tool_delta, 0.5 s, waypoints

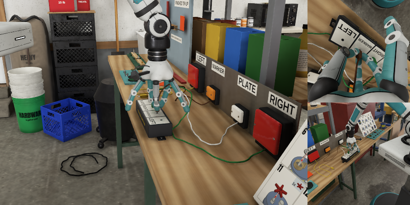R 11 341 933, 0 100 0, 10 0 100, 10, tips 0 -11 147, 90 -29 145, 6 12 147, -9 12 146, -94 -30 144. Base. Camera 413, 0 34 94, 100 0 0

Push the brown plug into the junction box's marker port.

R502500510501494500496t500526481i501500500m486478483r513482487l501501500
